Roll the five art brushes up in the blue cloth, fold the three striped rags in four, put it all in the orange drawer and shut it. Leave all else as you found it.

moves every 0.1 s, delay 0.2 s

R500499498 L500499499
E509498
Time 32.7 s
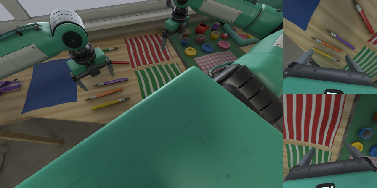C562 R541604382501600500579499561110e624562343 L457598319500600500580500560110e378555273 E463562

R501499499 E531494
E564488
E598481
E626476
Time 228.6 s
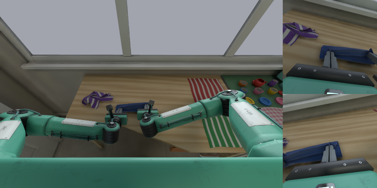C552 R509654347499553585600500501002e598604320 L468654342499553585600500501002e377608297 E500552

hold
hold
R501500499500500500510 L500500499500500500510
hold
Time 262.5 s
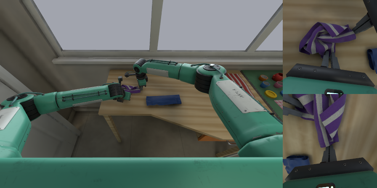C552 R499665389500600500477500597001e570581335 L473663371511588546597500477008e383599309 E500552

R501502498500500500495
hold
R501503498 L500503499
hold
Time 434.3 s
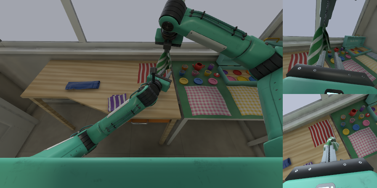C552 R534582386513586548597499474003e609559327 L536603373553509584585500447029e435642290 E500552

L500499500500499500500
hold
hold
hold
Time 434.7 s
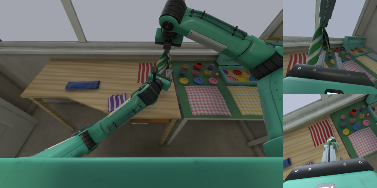C552 R534582386513586548597499474003e609559327 L537603374552509585585500448029e436642290 E500552

hold
L498499498
hold
L498499499
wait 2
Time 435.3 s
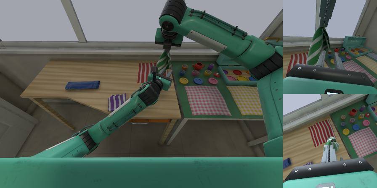C552 R534582386513586548597499474003e609559327 L536603374552509585585500448029e435642290 E500552

hold
L500499500
L501499502500500500497
L502499504
L503498505
L504498506
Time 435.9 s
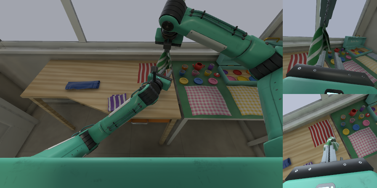C552 R534582386513586548597499474003e609559327 L537603375552509585585500448025e436642290 E500552

L504498506
L504499507
L504499507
L504499507
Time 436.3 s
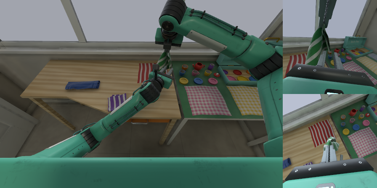C552 R534582386513586548597499474003e609559327 L539602378552509585585500448026e438640292 E500552

L504499506500500499497e501495507
L503498505e501495506
L502499504
L502499503
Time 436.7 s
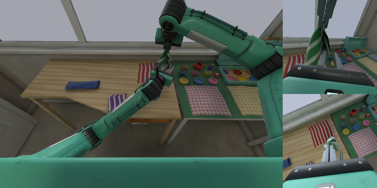C552 R534582386513586548597499474003e609559327 L541602381552509585585500448023e439639294 E500552

hold
L500499500
hold
hold
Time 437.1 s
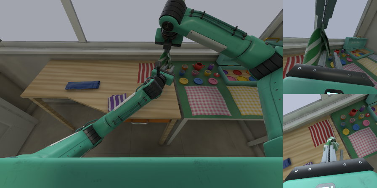C552 R534582386513586548597499474003e609559327 L541603382552509585585500448023e440639295 E500552

hold
L499500499
L499501499
L499502499
L499502499
hold
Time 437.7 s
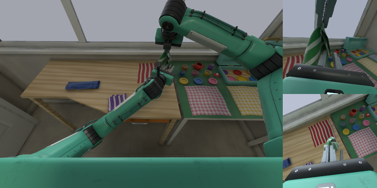C552 R534582386513586548597499474003e609559327 L541603382552509585585500448023e440639295 E500552

hold
L499499499501500500492
hold
hold
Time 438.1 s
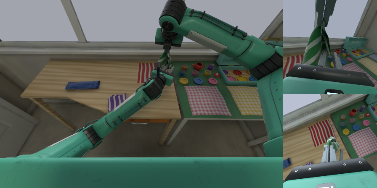C552 R534582386513586548597499474003e609559327 L541604382552509585585500448016e440639294 E500552

hold
L499499499500500500494
hold
L499499499500500500495
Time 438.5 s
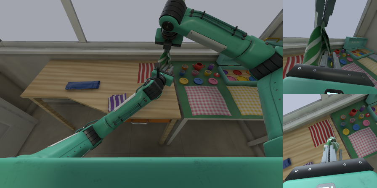C552 R534582386513586548597499474003e609559327 L541604382552509585585500448007e440639294 E500552

hold
hold
hold
hold
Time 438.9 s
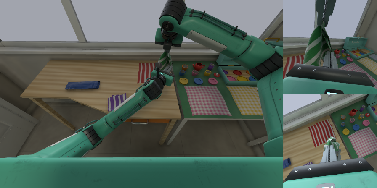C552 R534582386513586548597499474003e609559327 L541604382552509585585500448002e440639294 E500552

hold
hold
R497496499 L498496499
R495493499 L496493499
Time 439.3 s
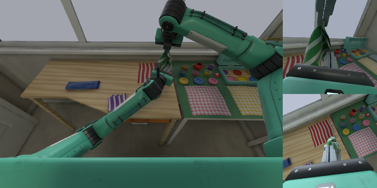C552 R534582386513586548597499474003e609559327 L541604382552509585585500448002e440639294 E500552

R493490499e495491503 L493490499
R492488499e495485503 L492488498e497498503
R491486499e494481503 L491486498e492494508
R490484498e492483503 L490485499e491493510
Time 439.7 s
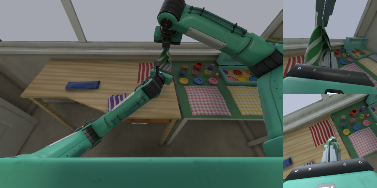C552 R532579386513586548597499475003e607556328 L539601382552509585585500448002e439638295 E500552

R489483498e490486504 L488483500e490492510
R488482499e489483504 L488483499e491493508
R487481499e490477502 L488481499e491492509
R487481498e489479502 L487480499e491493509
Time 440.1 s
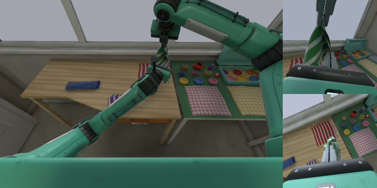C552 R527573386513586548597499474003e604549329 L535595382552509585585500448002e435636299 E500552

R487480498e487484503 L487480499
R487480499e488482502 L487480499
R487480499e489477500 L488481499
R488480499e489480500 L488482498
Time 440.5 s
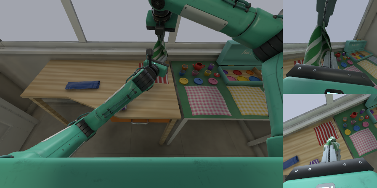C553 R522565385513587548597499475003e599540330 L530587382552509585585500448002e431633302 E500552

R488482498 L488482499
R489483499 L489483499
R490485499e491485499 L490485499
R491486499501500500500e492480497 L491486499
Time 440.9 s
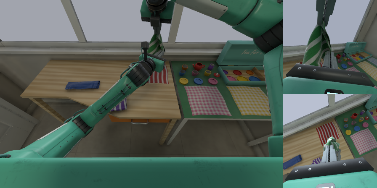C552 R518558386513587548597499475003e595533330 L525580382552509585585500448002e428629305 E500552

R493487498e494484497 L492488499
R494490498e493493500 L494491499
R496492499e493496501 L496493499
R497495499 L498495499
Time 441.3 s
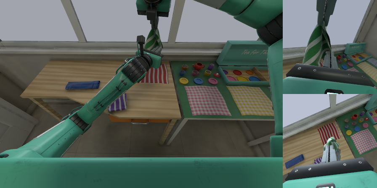C552 R514553385513586549597499475003e592526329 L522575382552509585585500448002e426627308 E500552

hold
hold
hold
hold
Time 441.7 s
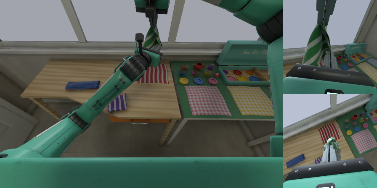C552 R514552385513586549597499475003e591526329 L522574382552509585585500448002e426627308 E500552

hold
hold
hold
hold
hold
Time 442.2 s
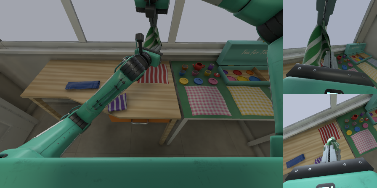C552 R514552385513586549597499475003e591526329 L522574382552509585585500448002e426627308 E500552

R500499499500500500507
R500498499
hold
hold
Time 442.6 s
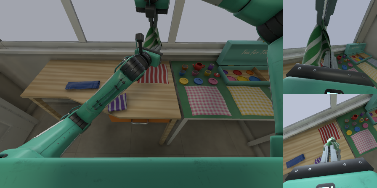C552 R514552385513586549597499475010e591526329 L522574382552509585585500448002e426627308 E500552

R499499499500500500510
hold
R500498499 L500499499
R500498498
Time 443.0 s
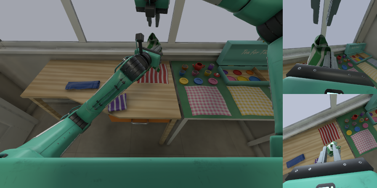C552 R514552386513586549597499475020e591526329 L522574382552509585585500448002e426627308 E500552

R500498498500501500510
hold
hold
hold
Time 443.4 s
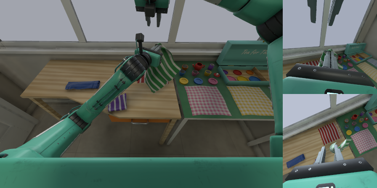C552 R514552385514586548597499474030e591525329 L522574382552509585585500448002e426627308 E500552

R501499499500499500500
R503499499500498500500
R507499500500497500503
R511499500500495500500 L499498499499501501500
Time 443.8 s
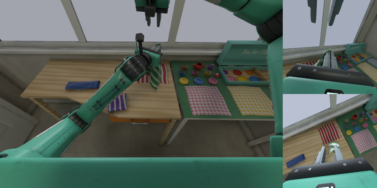C552 R514552386513587548597499475030e592526329 L522574382552509585585500448002e426627308 E500552

R515499500500494500500
R519500501500492500500
R521500501500491500500 L499499498499500501500
R524499501500490500500 L498499498
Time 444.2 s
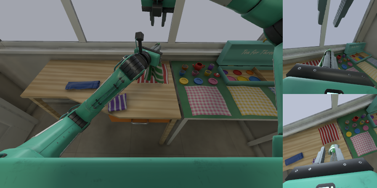C552 R520552386509586549599499484033e599528327 L521574382553510584585500447002e425626309 E500552

R525499501500489500504 L498498499499501501500
R526499501500488500500e528508488 L498498499499501501500
R525500502500488500503e527507487 L497498499498501501500
R525499501500488501500 L497498499
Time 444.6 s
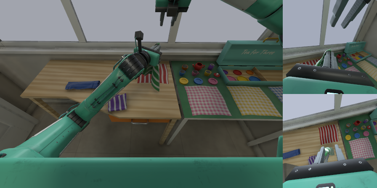C552 R530552387501586550600499499037e610531323 L521573382553512584584501446002e424624310 E500552

R524499501500488501500 L497498499498501501500
R522499501499489500500 L498498499498501501500
R519499500499490500500 L498497499498501501500
R516500500500490500500 L497498499
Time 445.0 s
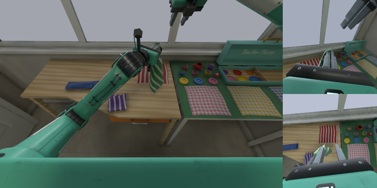C552 R541552388492586550599500516038e620535317 L520573382554515583584500445002e423623311 E500552

R514501499501491500503 L496498499498501501500
R511501498501492500500 L497498498498501502500
R509503498501492501500 L497497499498501502500
R509506498502492502500 L496498499498502502500
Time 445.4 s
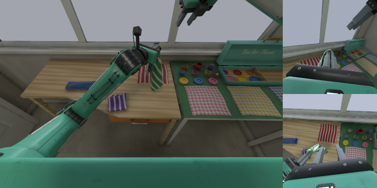C552 R547552388485586549596500529041e627538314 L519572382555519582583500444002e422621312 E500552

R510509498503492503500 L496498500497502502500
R510510497504492503500 L496497499496502503500
R509513496504491503500 L496496499496502503500
R508515496505491504500 L495497499496503504500
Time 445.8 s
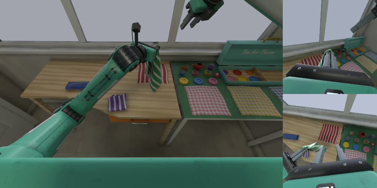C552 R552557388475583550591502542041e633543309 L518572382556525579581501442002e420618314 E500552

R508518496505491505500 L495497499496503504500
R509519496506491506500e519519480 L495497499496503504500
R509520495506491506500e519519478 L496497499496503504500
R508521495507492506500e518517477 L495497499495503504500
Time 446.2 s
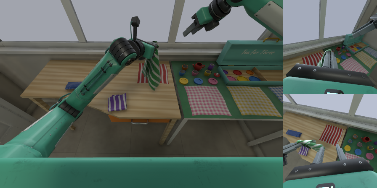C553 R555564387464578552585505552041e641551301 L516571382558532575579501439002e417613317 E500552

R508524495507492506500e516519477 L495498500495503504500
R507523495507491507500 L494496500495503504500
R507525495507491507500 L495497500495503504500
R507524495508491507500 L495496499495504505500
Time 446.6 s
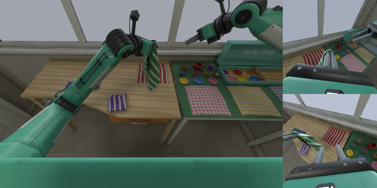C552 R559573385451568554578506563041e648558291 L514570383559540570576502436002e416608320 E500552

R507525494508492507500 L495497499495504505500
R507525494508492507500 L494497499495503504500
R506525494507492507500 L494497500495503504500
R506524495507492507500 L495497500496503504500
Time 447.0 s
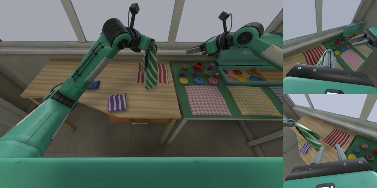C552 R562583383438557554569506572041e653565282 L513569383559549564573501432002e414603323 E500552

R505523495507493506500 L495497500496503504500
R505523495507493506500 L495496499496503504500
R504522495507493506500 L495496499496503504500
R505522496507494506500 L496497499496503504500
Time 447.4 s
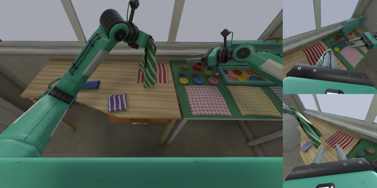C552 R565593381427545552560505580041e655571275 L511568383559556558570501429002e414598325 E500552

R504520495506494505500 L496498499496503504500
R503518496505495505500e498516495 L496498499496502503500
R501516496505495505500e497514498 L496497500497502503500
R501514496505495504500e496516499 L496498500498502502500
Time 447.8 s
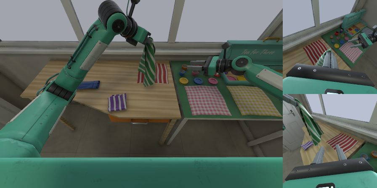C552 R567602380420535549553503585041e655579272 L510567383557563553567501426002e414594327 E500552

R501511496504496503500 L497498499498502502500
R501509497503497503500
R501507497502498502500 L498498499499501501500
R500505498502499501500 L498499499499501501500
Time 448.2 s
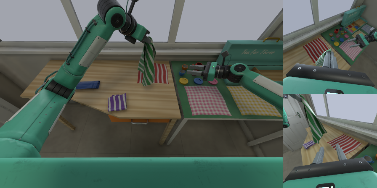C552 R568608379415527545547501588041e654584270 L509567383557566549565500424002e414592328 E500552

R499502499501499500500
hold
hold
hold
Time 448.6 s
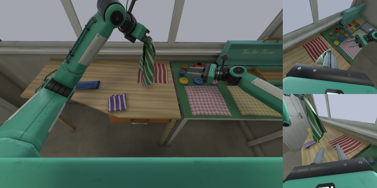C552 R568610379415526545546500589041e653586270 L509567383557567548565500424002e414592328 E500552

hold
hold
hold
hold
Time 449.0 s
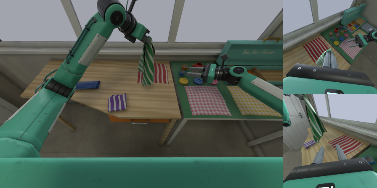C552 R568610379415526545546500589041e653586270 L509567383557567548565500424002e414592328 E500552

hold
hold
R498498499 L498499499
hold
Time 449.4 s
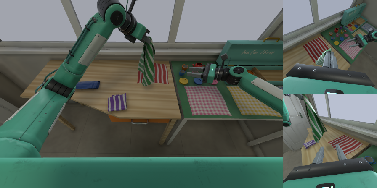C552 R568610379415526545546500589041e653586270 L509567383557567548565500424002e414592328 E500552

hold
hold
hold
hold
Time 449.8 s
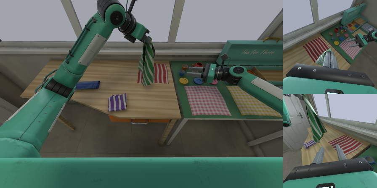C552 R568609379415526545546500589041e653586270 L508567383557567548565500424002e414592328 E500552

hold
hold
hold
hold
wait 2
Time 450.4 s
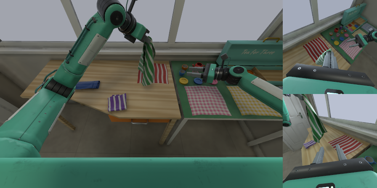C552 R568609379415526545546500589041e653586270 L508567383557567548565500424002e414592328 E500552

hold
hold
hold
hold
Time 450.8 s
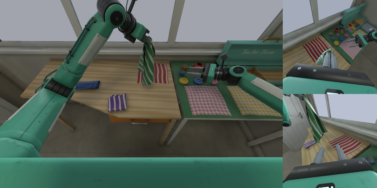C552 R568609379414526545546500589041e653586270 L508567383557567548565500424002e414592328 E500552

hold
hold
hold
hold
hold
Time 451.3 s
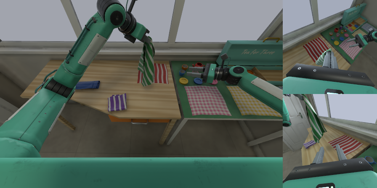C552 R568609379415526545546500589041e653586270 L508567383557567548565500424002e414592328 E500552

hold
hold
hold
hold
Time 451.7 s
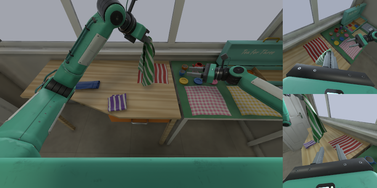C552 R568609379415526545546500589041e653586270 L508567383557567548565500424002e414592328 E500552

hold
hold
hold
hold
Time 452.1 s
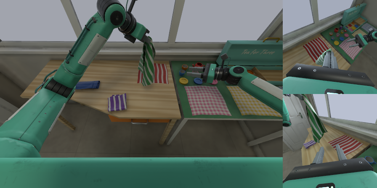C552 R568609379415526545546500589041e653586270 L508567383557567548565500424002e414592328 E500552

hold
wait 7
R496499499500498501500 L498498497500502500500
R493500499500495501500 L497498495500504499500
R490501499500493501500 L496498493500505499500
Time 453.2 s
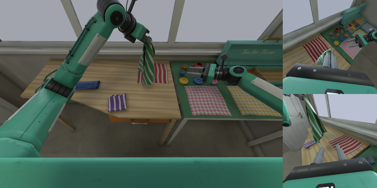C552 R567609379414526544546500589041e653587271 L508567383557567547564500423002e414592328 E500552

R490500499500493501500 L496499492500505499500
R489500499500492501500 L497498492501506499500
R488500499500492501500 L497498492500507499500
R487501499500491501500 L496498491500508499500
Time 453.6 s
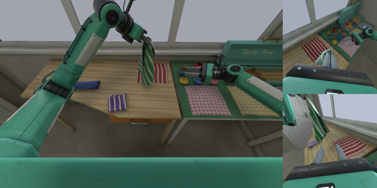C552 R564610379409524535536501593041e650590275 L507567381561566543558500418002e412593327 E500552

R487501500500490501500 L495499491500508499500
R485501500500489502500 L496499490501508499500
R484501499500489502500 L496498490500508499500
R484501499500489502500 L496498489500509498500
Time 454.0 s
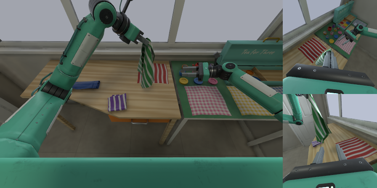C552 R559611379405522522523502597041e646594281 L506566377567565536548499413002e410594326 E500552

R485501499500489501500e484505522 L495498489500509498500
R484502499500489501500e483505522 L495498489501509499500
R484501499500488502500e481505523 L495498489501510499500
R483501499500488502500 L496498489500510499500
